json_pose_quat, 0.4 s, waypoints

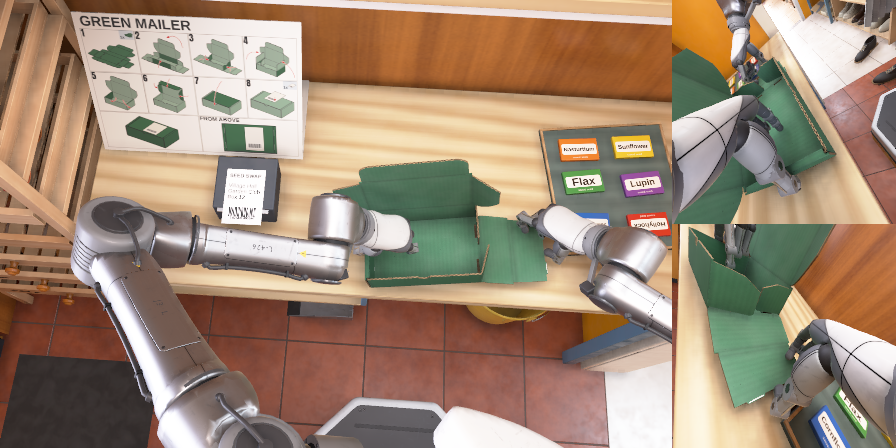R 541 -215 26, 5 11 -99, 69 71 11, 28, tips 15 20 122, 17 81 123, 7 47 80, -11 44 71. L 493 80 50, 6 6 -100, -16 99 5, 55, tips 11 -2 134, 16 -99 135, 7 -47 80, -11 -43 71. Base. Camera 128 144 1246, 33 3 -94, 7 -100 -1
{"right": {"position": [0.541, -0.215, 0.026], "rotation": [0.005, 0.374, 0.925, 0.060], "gripper": 0.028, "thumb": [0.015, 0.020, 0.122], "index": [0.017, 0.081, 0.123], "middle": [0.007, 0.047, 0.080], "ring": [-0.011, 0.044, 0.071]}, "left": {"position": [0.493, 0.080, 0.050], "rotation": [0.033, -0.080, 0.996, 0.025], "gripper": 0.055, "thumb": [0.011, -0.002, 0.134], "index": [0.016, -0.099, 0.135], "middle": [0.007, -0.047, 0.080], "ring": [-0.011, -0.043, 0.071]}, "base": [0.000, 0.000, 0.000]}

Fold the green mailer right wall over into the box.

{"right": {"thumb": [0.014, 0.020, 0.122], "middle": [0.007, 0.047, 0.081]}, "left": {"position": [0.494, 0.074, 0.049], "rotation": [0.034, -0.080, 0.996, 0.028], "gripper": 0.058, "thumb": [0.010, -0.001, 0.134], "index": [0.016, -0.102, 0.135]}}
